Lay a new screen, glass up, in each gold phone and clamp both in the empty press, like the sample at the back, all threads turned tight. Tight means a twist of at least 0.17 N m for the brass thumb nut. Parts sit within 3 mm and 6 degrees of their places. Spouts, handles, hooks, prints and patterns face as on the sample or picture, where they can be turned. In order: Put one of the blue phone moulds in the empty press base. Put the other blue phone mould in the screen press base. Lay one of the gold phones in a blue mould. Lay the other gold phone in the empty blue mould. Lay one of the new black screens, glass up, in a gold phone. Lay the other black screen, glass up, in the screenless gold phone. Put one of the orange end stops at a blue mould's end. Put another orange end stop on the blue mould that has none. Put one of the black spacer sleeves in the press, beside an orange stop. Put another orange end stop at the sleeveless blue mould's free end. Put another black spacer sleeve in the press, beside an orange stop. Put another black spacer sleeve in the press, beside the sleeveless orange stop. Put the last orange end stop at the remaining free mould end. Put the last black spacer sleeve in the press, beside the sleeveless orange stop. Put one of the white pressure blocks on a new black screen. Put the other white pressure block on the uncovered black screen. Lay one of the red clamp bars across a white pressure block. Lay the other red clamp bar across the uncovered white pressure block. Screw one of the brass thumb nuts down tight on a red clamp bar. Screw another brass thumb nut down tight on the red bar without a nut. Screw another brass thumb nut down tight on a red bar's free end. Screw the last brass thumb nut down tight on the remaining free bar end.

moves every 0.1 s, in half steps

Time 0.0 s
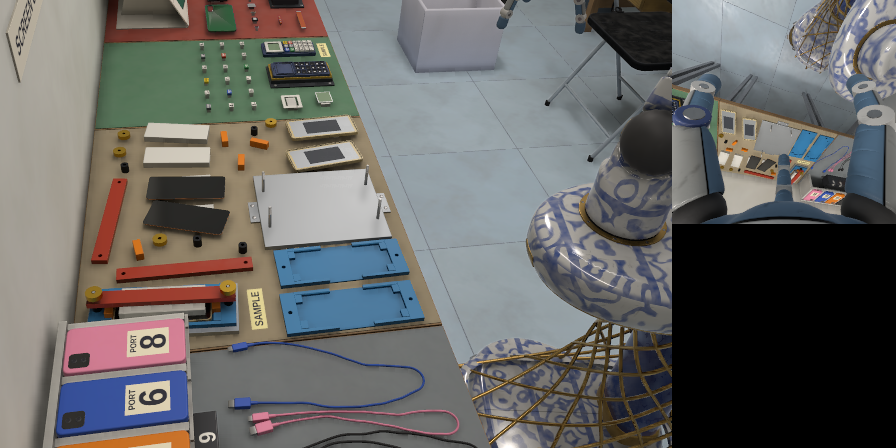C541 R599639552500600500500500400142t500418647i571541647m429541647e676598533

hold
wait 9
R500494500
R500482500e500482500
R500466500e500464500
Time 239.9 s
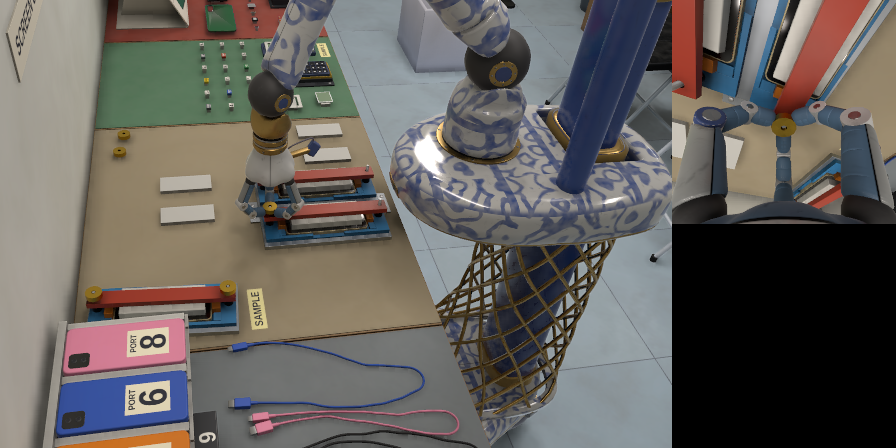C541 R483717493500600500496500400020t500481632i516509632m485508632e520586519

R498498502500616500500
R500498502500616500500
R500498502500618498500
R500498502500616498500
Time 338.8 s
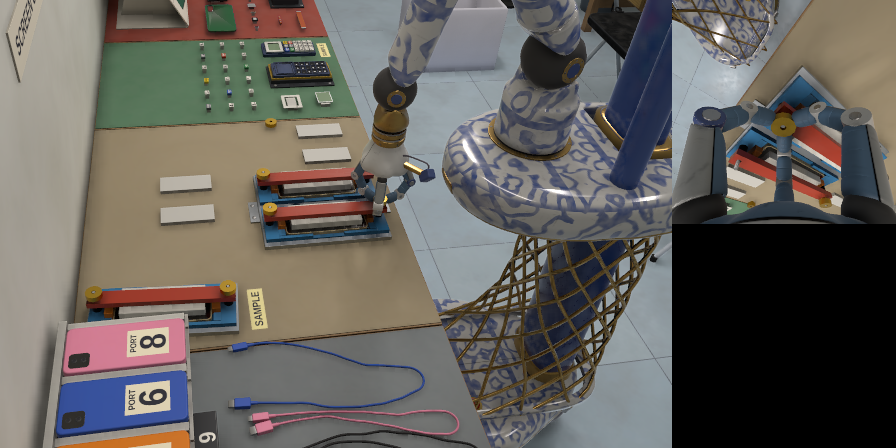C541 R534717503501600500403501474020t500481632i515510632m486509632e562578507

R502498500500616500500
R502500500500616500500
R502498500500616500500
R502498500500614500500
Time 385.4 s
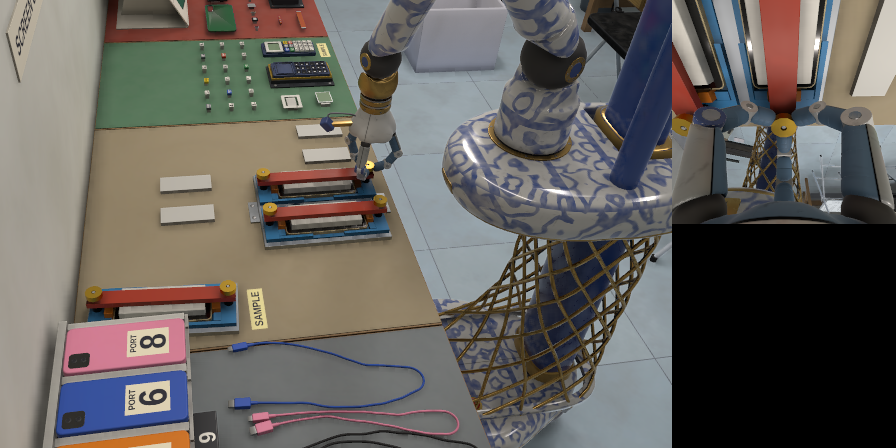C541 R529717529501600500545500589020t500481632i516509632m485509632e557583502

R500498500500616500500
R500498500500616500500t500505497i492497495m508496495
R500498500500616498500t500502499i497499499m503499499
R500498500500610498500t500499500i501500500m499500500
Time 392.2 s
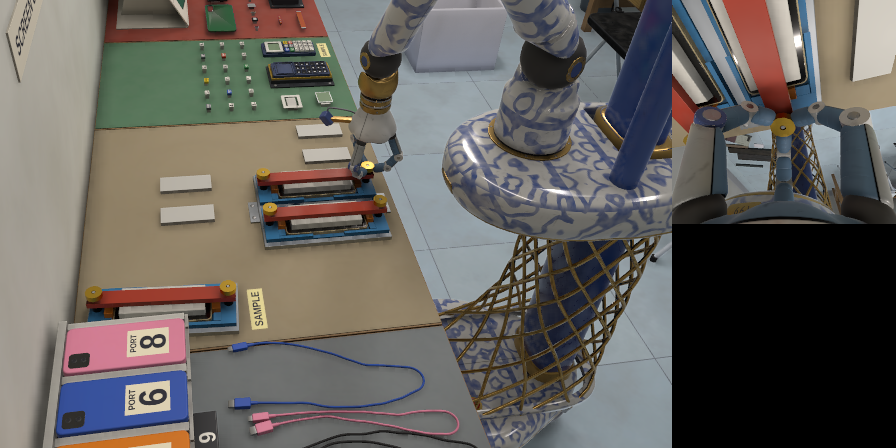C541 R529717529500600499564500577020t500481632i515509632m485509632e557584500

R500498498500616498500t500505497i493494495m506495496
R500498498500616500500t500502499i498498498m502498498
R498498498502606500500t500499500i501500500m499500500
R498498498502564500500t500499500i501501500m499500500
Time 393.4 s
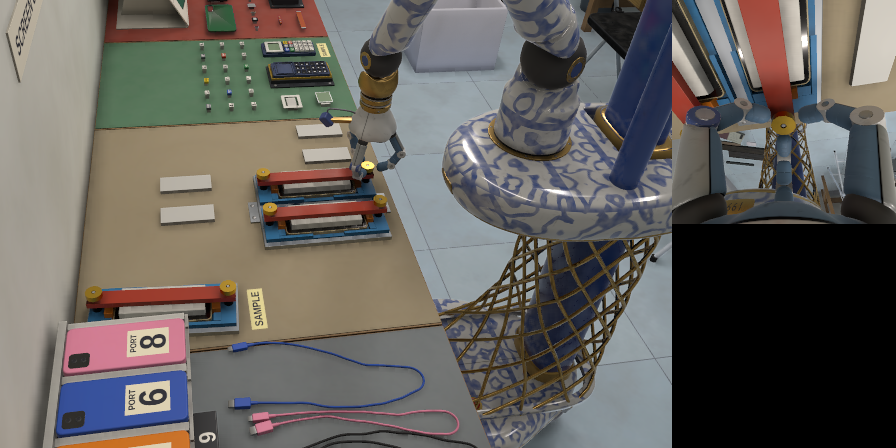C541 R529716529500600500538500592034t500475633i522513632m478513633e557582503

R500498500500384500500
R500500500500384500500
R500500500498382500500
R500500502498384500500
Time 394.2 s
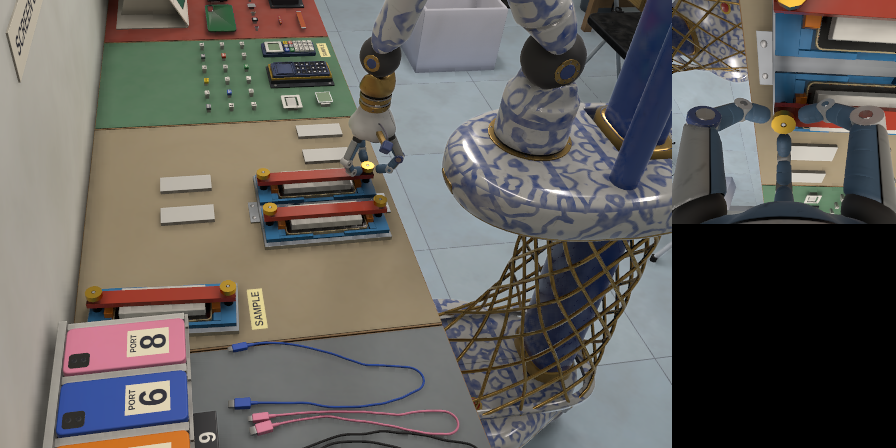C541 R529716529500600500401500517034t500475633i522513632m478513633e558578520

R500500500500384500500
R500500500500384500500
R500500500500382500500e500498524
R500498498500384500500
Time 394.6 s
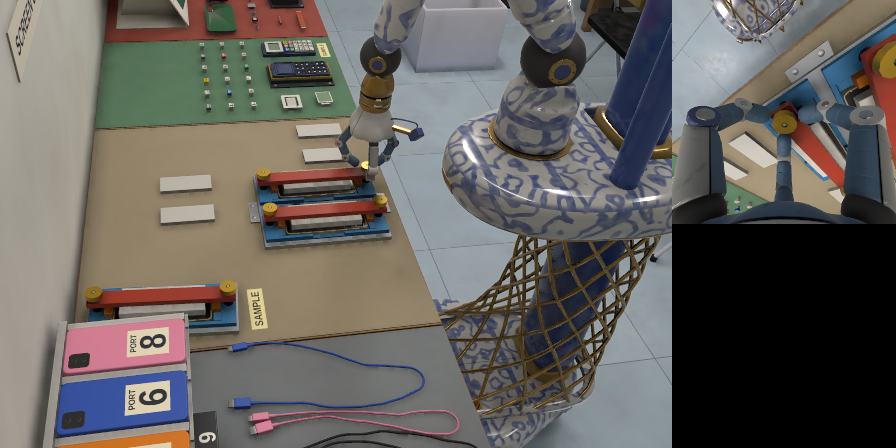C541 R529716529500600500425500434034t500475633i522513632m478513633e558577526

R500498498500384500500
R500500500500384500500
R500500500500382500500
R502500500500384500500
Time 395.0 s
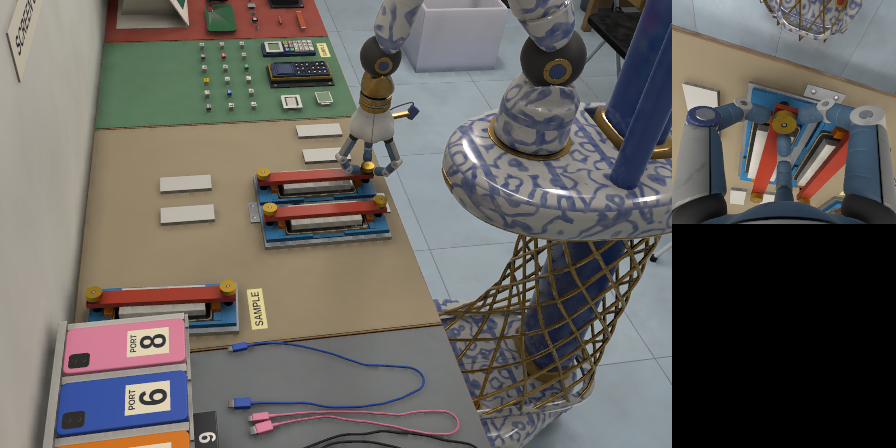C541 R529716529500600500506500400034t500475633i522513632m478513633e558577533

R502500500500384500500
R500500500500384500500
R500500500500384500500
R502500500500386500500
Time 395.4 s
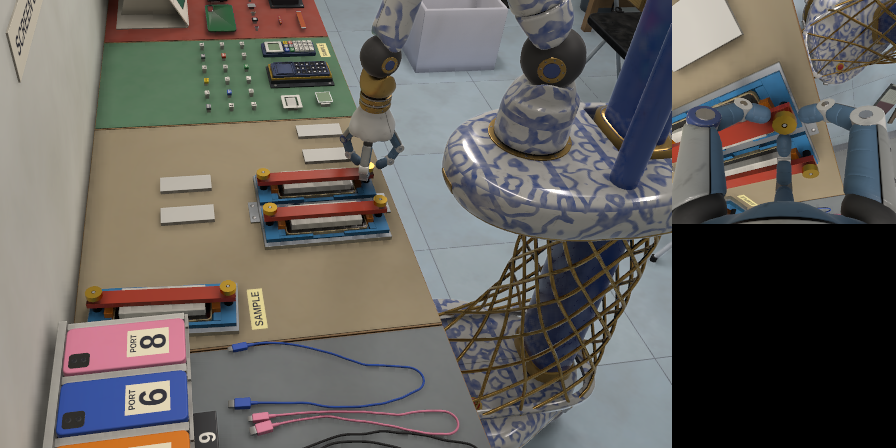C541 R529716529501600500581499442034t500475633i522513632m478513633e558578540

R502502500500384500500t500503500i498499500m503498500e501506526
R502502500500384500500t500505500i496498500m504497500
R500502500500394500500t500505500m504497500
R500502502500434500500t500504500i496498500m505497500
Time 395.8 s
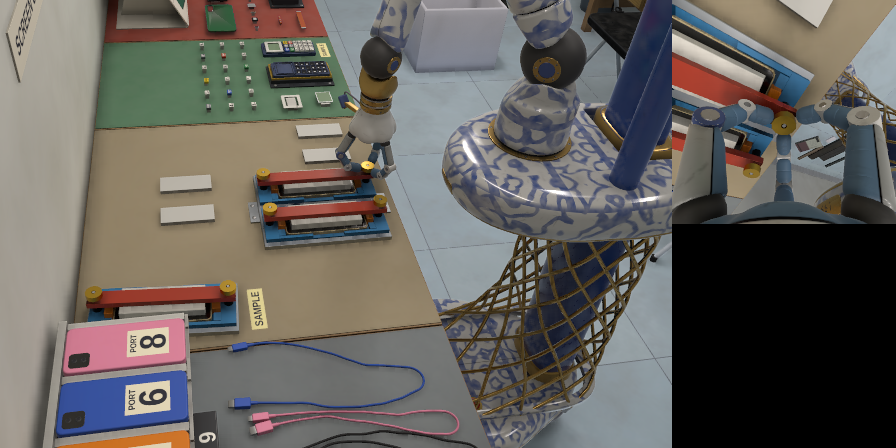C541 R529716529501600500597499524027t500479633i519512632m482510633e558580547

R500500502500476500500t500501500i496498500m505498500
Rt500498500i496497501m505498500
Rm500500499
Rt500502499i499499499m503498498
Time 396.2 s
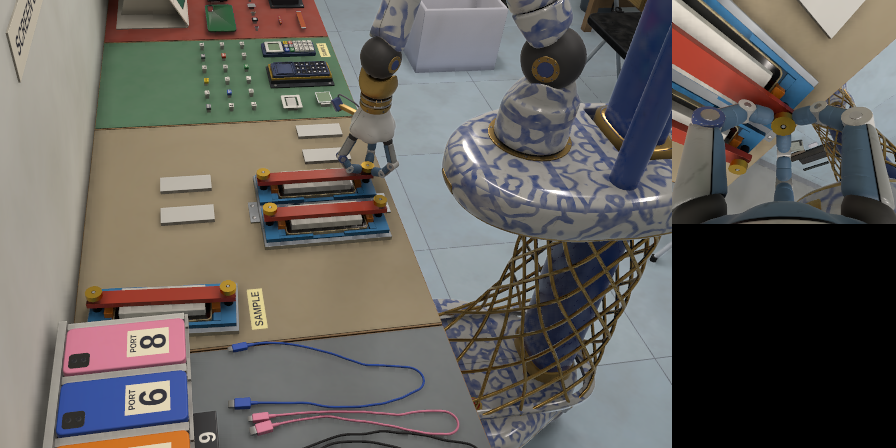C541 R529716529501600500594499534024t500478633i516509633m483509633e558580548

Rt500506498i495497496m508496495
R500500498500508500500t500507496i493496494m510495494
R500500498500550500500t500504497i494497496m508496495
R500500500500594500500t500505497i493497496m508496495
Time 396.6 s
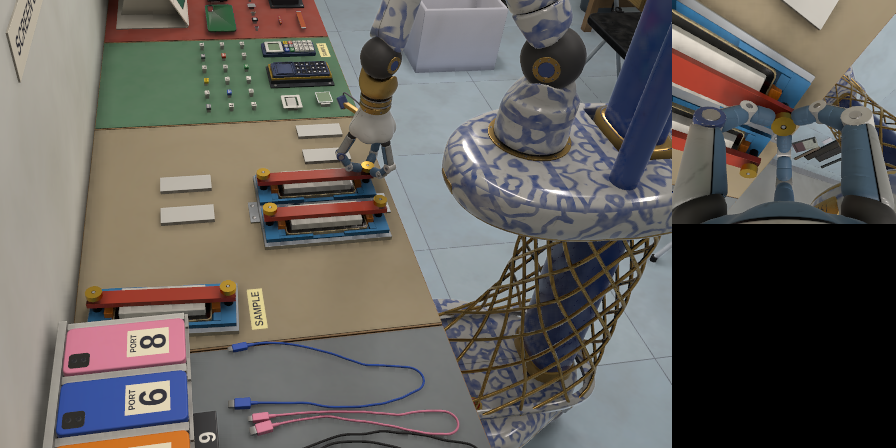C541 R529717529501600500600499509021t500480632i516508632m485509633e558580546

R500498500500614500500i492497496m508495495
R498498500500618500500t500506497i491497495m509494494
R498500500500616500500i490496494m510493493
R498498500500618500500t500507496
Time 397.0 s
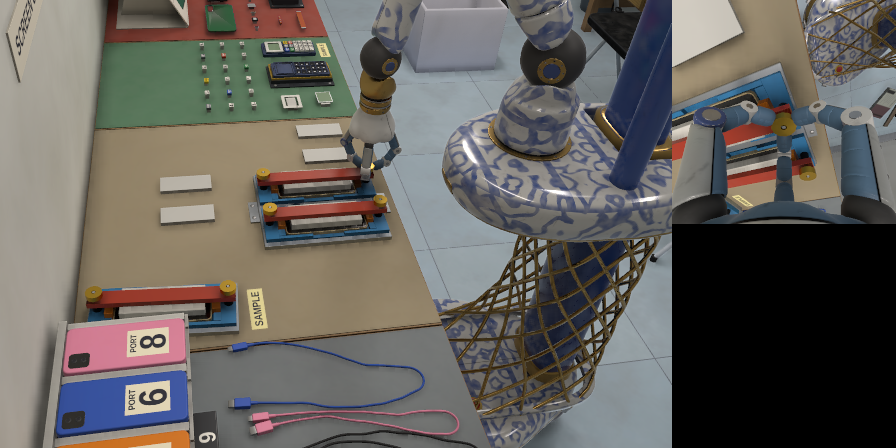C541 R529717529501600500577499436020t500481632i516508632m485509632e558578539

R498498500500618500500
R498500500500616500500
R498498500500616500500
R500498502500614498500e498498464
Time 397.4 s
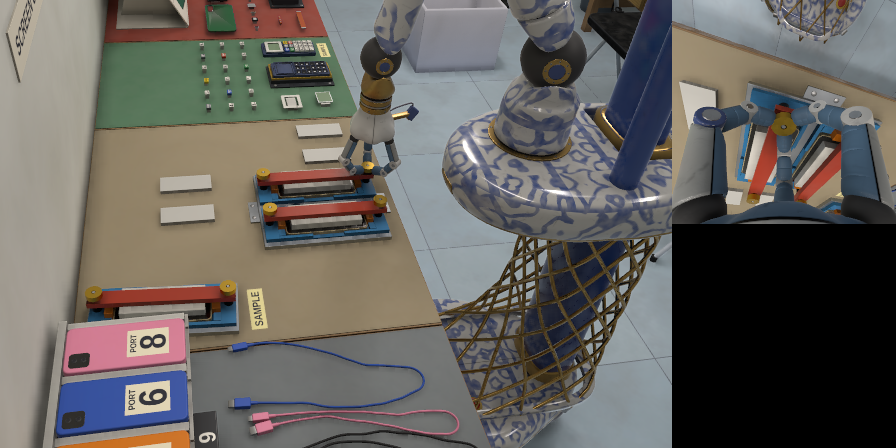C541 R529717529500600500486500401020t500481632i516508632m485509632e558578533

R500498502500616498500
R500498502500618500500
R500498502500616500500i489497494
R500498502500616498500
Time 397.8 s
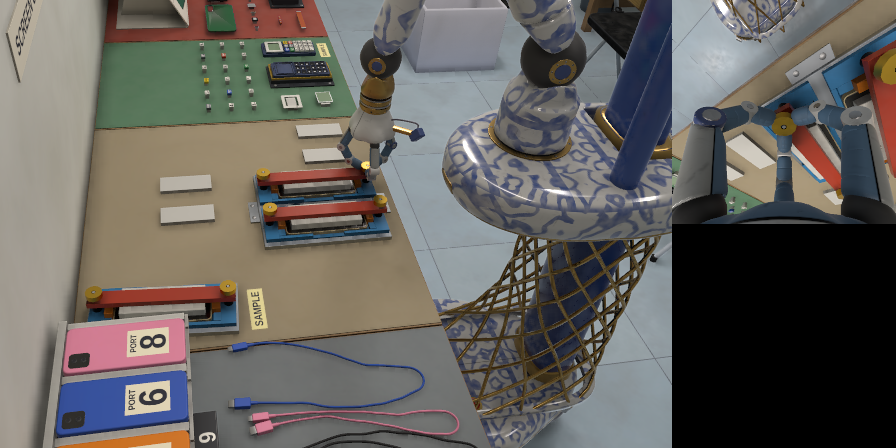C541 R529717529500600500420500439020t500481632i516508632m485509632e557578526

R500500502500616498500
R500498502500616500500
R500498502500618500500
R502500502500616500500
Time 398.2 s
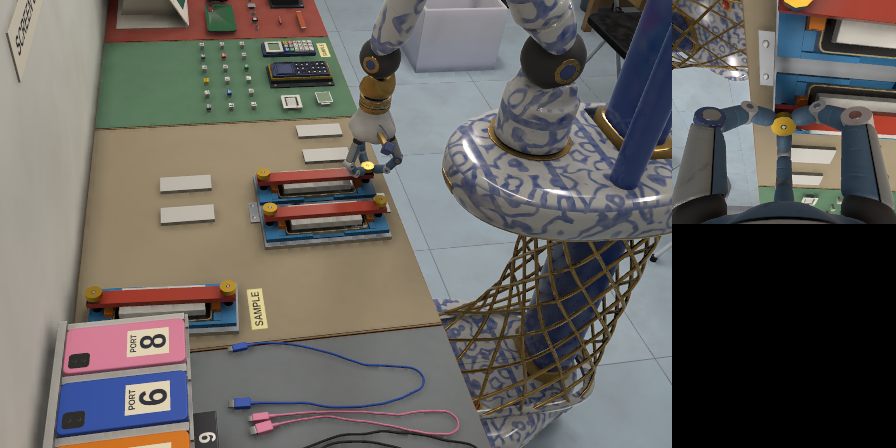C541 R529717529500600500406501535020t500481632i516508632m485509632e557578519

R502498502500614500500
R502498502500616498500
R502500500500616498500
R502498500500616500500
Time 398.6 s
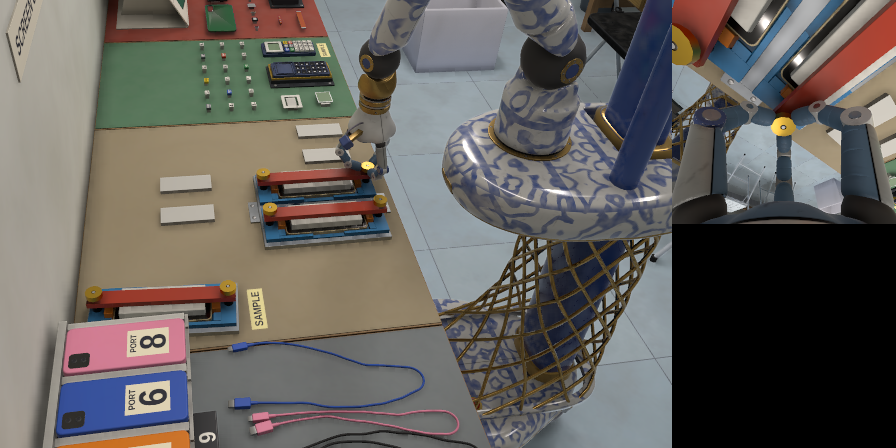C541 R529717529501600500469500595020t500481632i516508632m485509632e557580511

R502498500500616500500e503512454
R502498500500616500500
R502498500500616500500i489498494m511493492
R502498500500616498500
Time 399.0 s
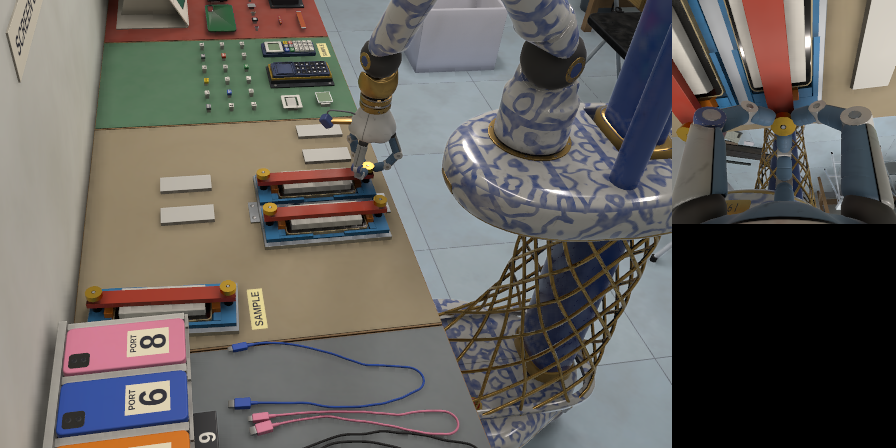C541 R529717529500600499555500584020t500481632i516508632m486509632e557583502

R500498500502616498500
R500498498502616500500t500504498i493499497m507495495
R500498498500616500500t500501499i497500499m502497498
R498500500500608500500t500499500i501499500m498498500
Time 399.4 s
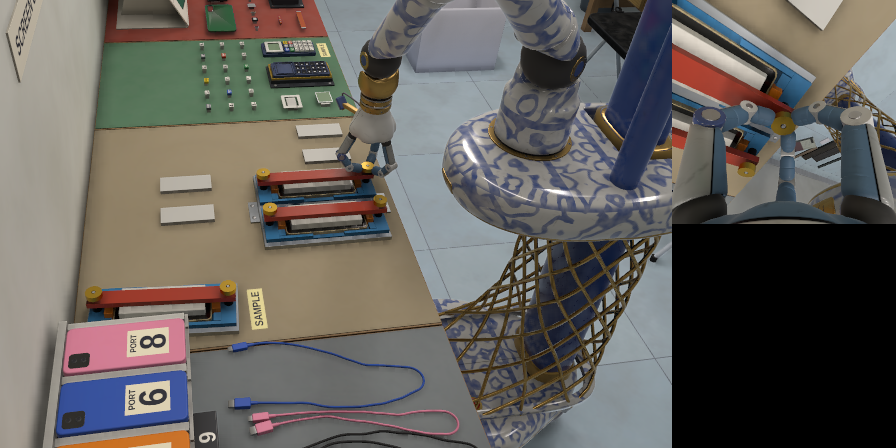C541 R529717529501600500599500511021t500480632i516508632m488513632e557587493

R498500500500566500500t500499500i502500500m497499500
R500500498500512500500t500498500i502501500m496496500
R500498500500456500500t500498500i501502500m497499500e501496506
R502496500500416500500t500495500i503504500m493501500
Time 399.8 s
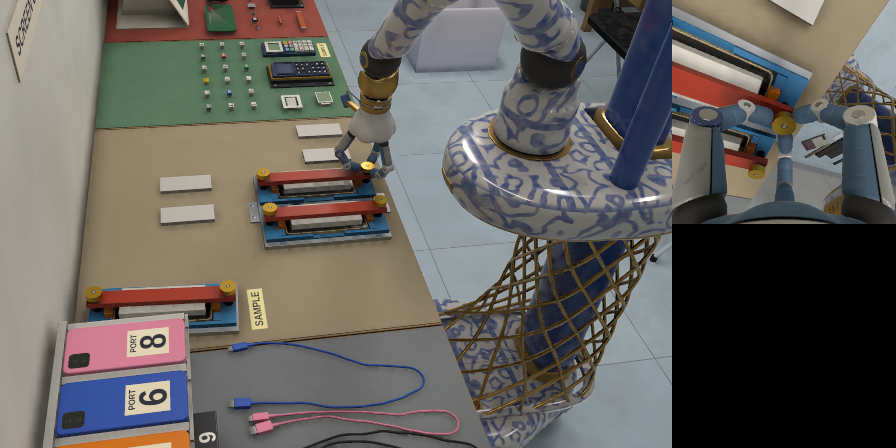C541 R529716529500600500599500516026t500478632i519509632m483511633e557588491

R502496502500398500500t500497500m493502500
R502498502500390500500m495501499
R500498502500390500500m498501500
R500498500500390500500i501501500
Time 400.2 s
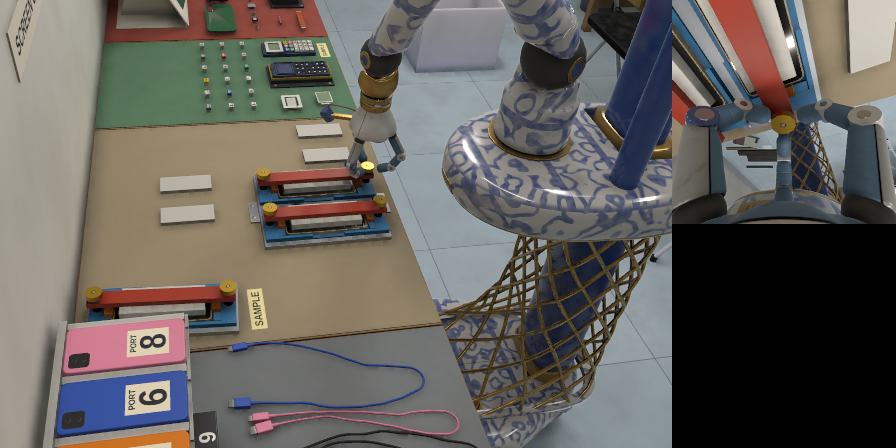C541 R529716529501600500555500583034t500475632i521512632m478513632e558584499

R500500500500390500500
R500502502500390500500t500504500i498499500m502499500
R500502502498390500500t500505500i496498500m504497500
R500502500498398500500m504497500
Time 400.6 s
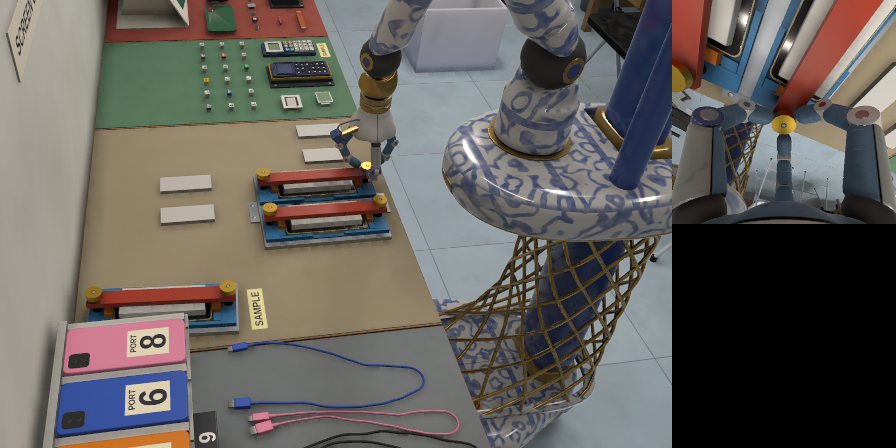C541 R529716530501600500485500599030t500478632i520511632m479512633e557581508

R498500500500436500500t500503500i496498500m504497500
R500500500500478500500t500498500i496498500m505498500
R500500500i496498500m505498500
Rt500499500i499500500m501500500
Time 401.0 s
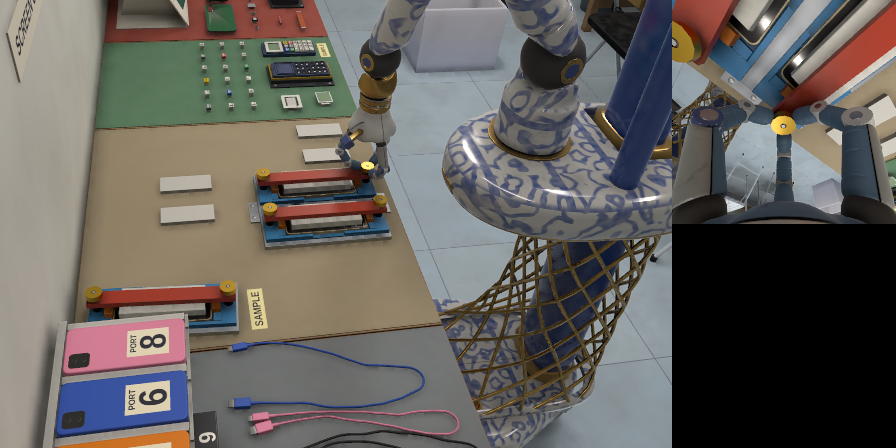C541 R529716530501600500457500590024t500478632i517509633m484509633e557580511

Rt500503499i496498497m504498497
Rt500507497i492496494m507496494
Rt500508495i489494492m510494492
R500500500500530500500t500507496i490494493
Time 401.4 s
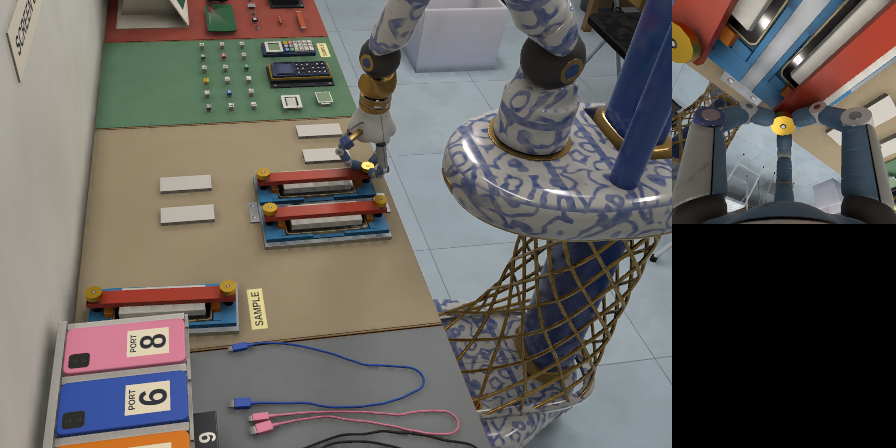C541 R529717530501600500461501592020t500481631i515509631m485509631e557580511

R502498500500574500500t500506497i491494494m509494494
R502498498500600500500e502512458
R500498498500610500500i489497494m507492495
R498498500502590500500i487499494m506491495
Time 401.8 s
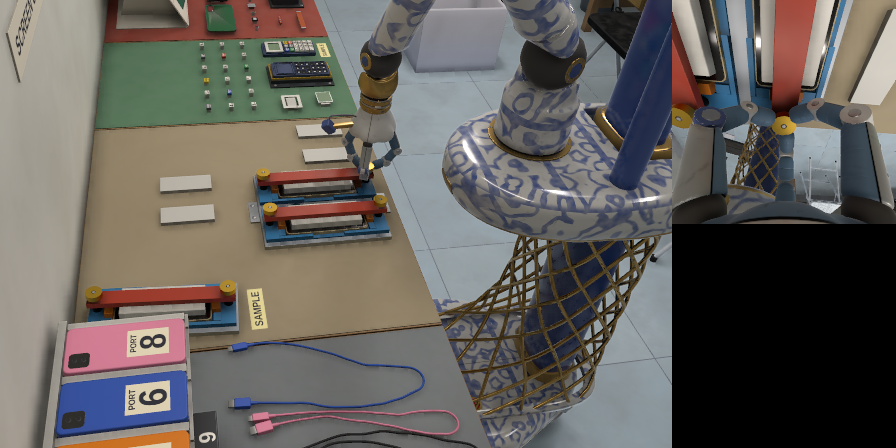C541 R529717529501600500532500595020t500481631i517504631m487512631e557582504

R500500500500560500500
R502500500500542500500i488503495
R500500500500490500500i487504495m504488494
hold
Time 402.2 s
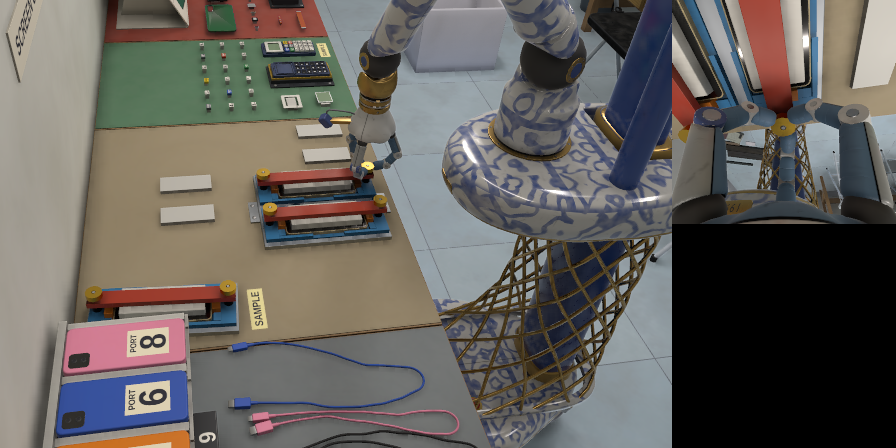C541 R529717529500600500544500590019t500482631i516504631m487512632e557583501

Ri487505495m504487494
hold
hold
R504498498500516500500t500507496i486504493m508486492
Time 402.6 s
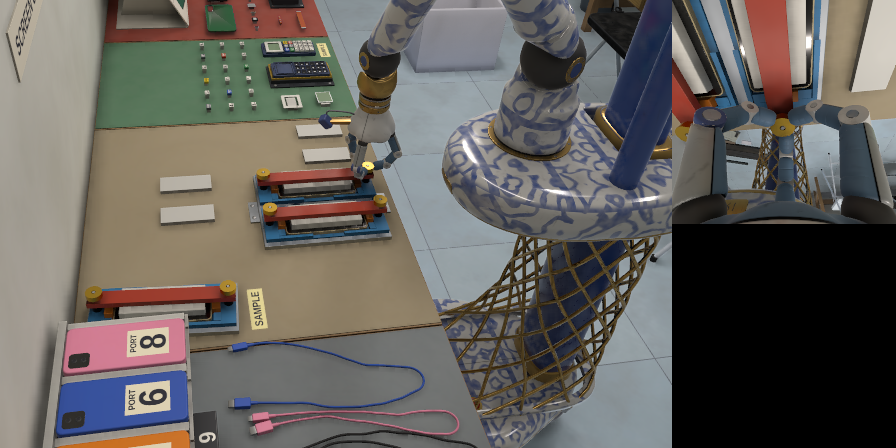C541 R528717530500600500544500590019t500482631i515505631m486512632e557583502

R506498497500530500500t500510493i482501489m513483488
R506500499500536500500t500511493i480501488m513483487
R506500499500538500500
R506498499500538500500m512483487
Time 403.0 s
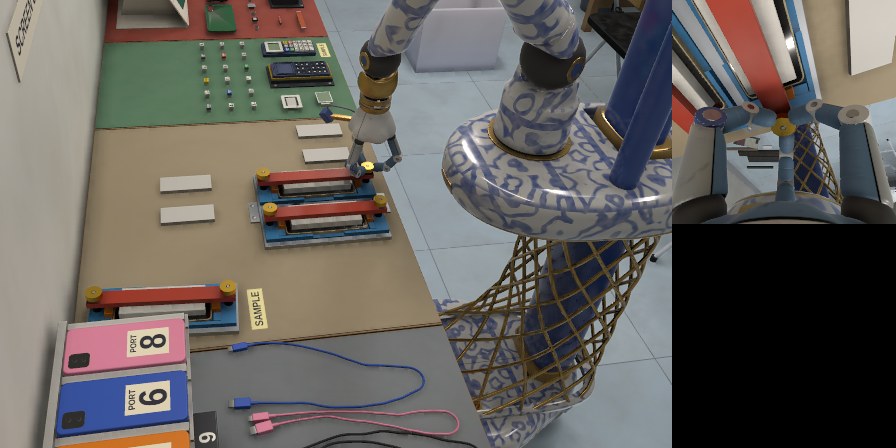C541 R529717530500600500566500575019t500482631i516505631m486511631e557584500

R506498499500536500500i479502488m512482487
R506498497500526500500
R502500500500498500500
Ri479503488m512481487
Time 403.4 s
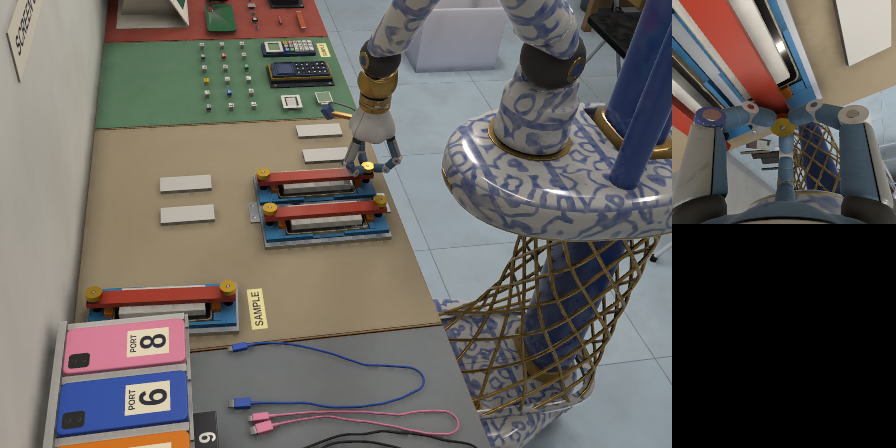C541 R529717530500600499572500569019t500482631i515505631m486511631e557585499

Rm511482488
hold
Ri479504489
R502498498t500509494i482501490m513485489
Rt500504497i492499496m506493496
Rt500499500i500499500m501500500
Rt500499500i500501500m499500500
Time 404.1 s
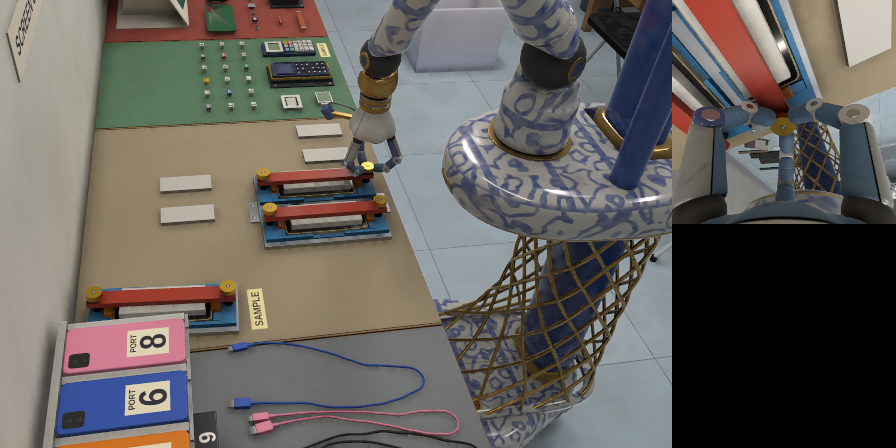C541 R529717530500600500572500569021t500481631i517504632m486512632e557585499

Rt500499500i500502500m498500500
Rt500498499i500503499m497500499
Rt500496499i502504499m496501499
Rt500495500i504506500m494501500
Rt500497502i504507501
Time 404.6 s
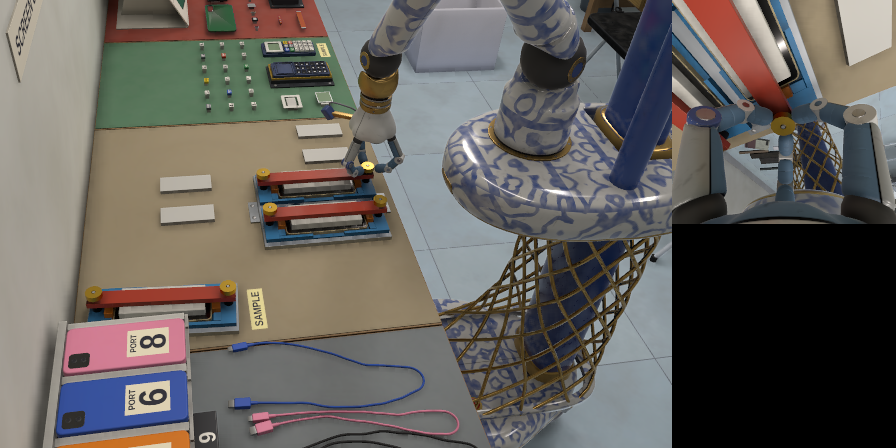C541 R529717529500600500572500569027t500478631i519507631m483513631e557584499

Rm497500501
R500498500i501503501
R500492500
R500484500
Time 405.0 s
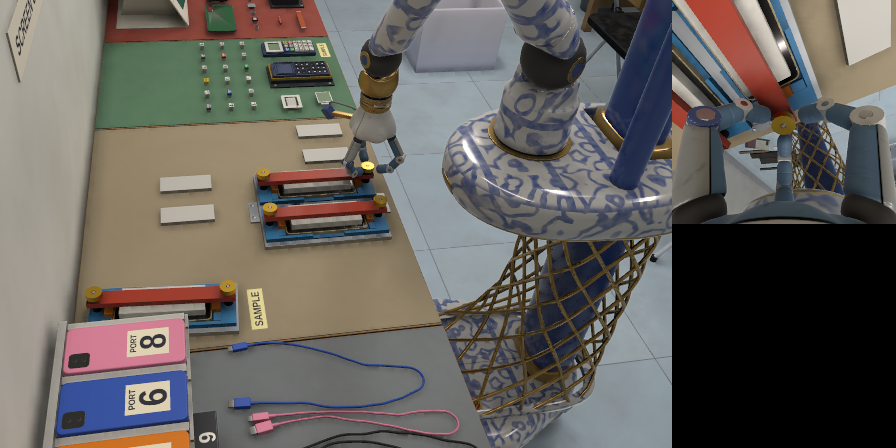C541 R529716529500600500572500569034t500475633i522513632m479513632e558584499

R500472502
R500460500
R502448500
R500438500
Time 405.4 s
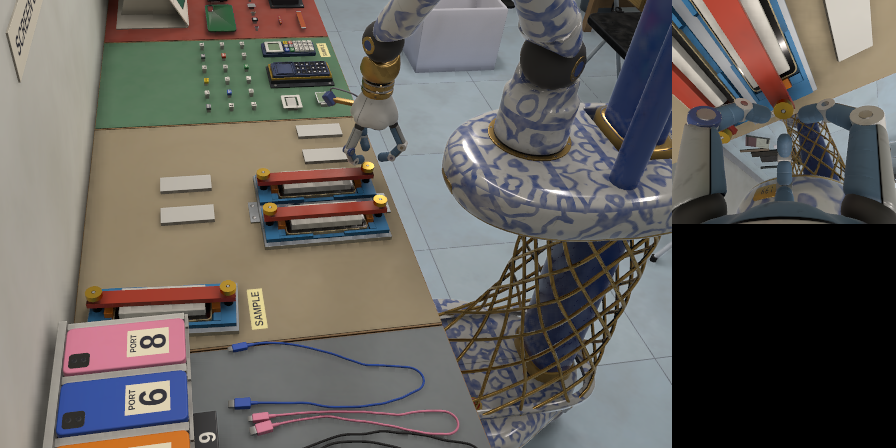C541 R529707529500600499572500569034t500475633i522513632m479513632e565579498

R500446500
R500460500
R500478500
R500492500
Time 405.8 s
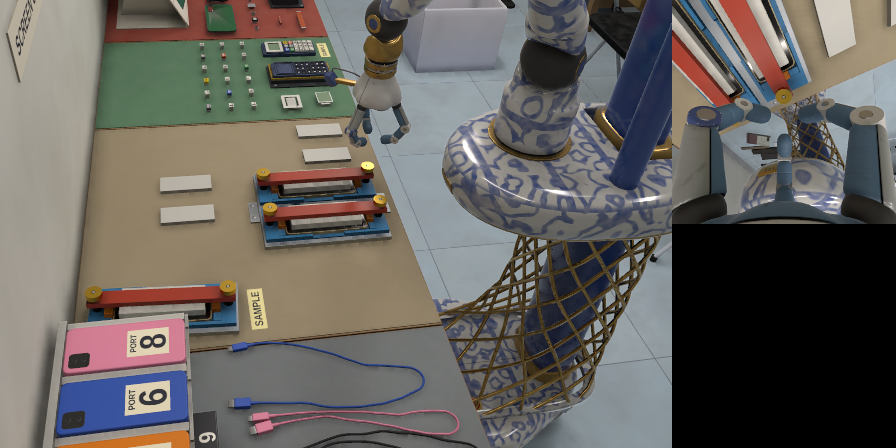C541 R529698529500600499572500569034t500475633i522513632m479513632e573575499

R498498500
hold
hold
hold
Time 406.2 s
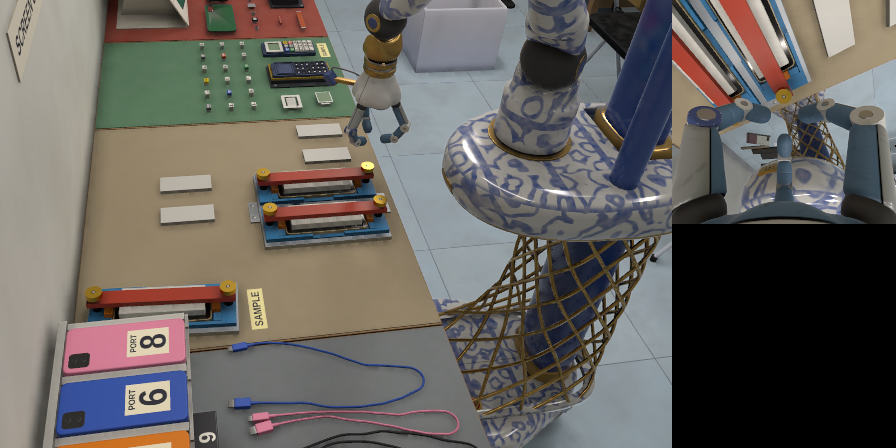C541 R529698529500600500572500569034t500475633i522513632m479513632e573575499

hold
hold
hold
hold
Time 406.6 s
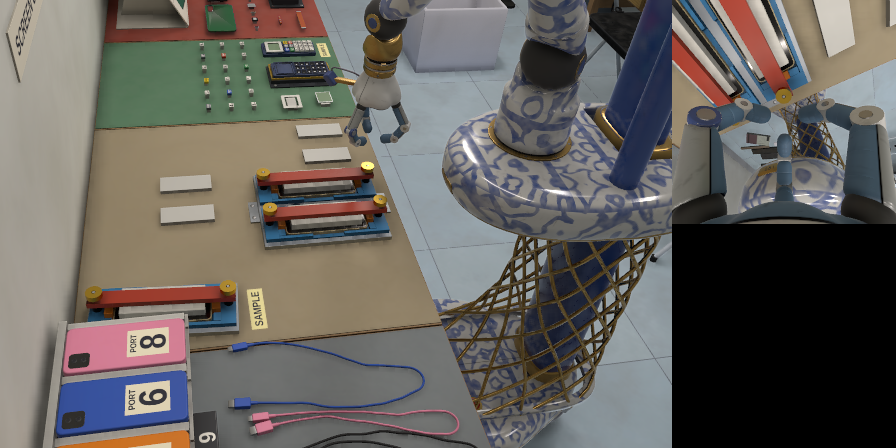C541 R529698529500600500572500569034t500475633i522513632m479513632e573575499

hold
hold
hold
hold
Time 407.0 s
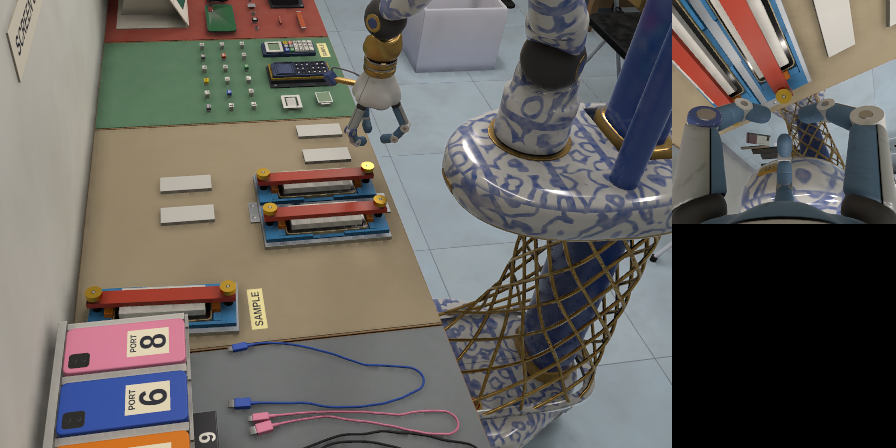C541 R529698529500600500572500569034t500475633i522513632m479513632e573575499

done
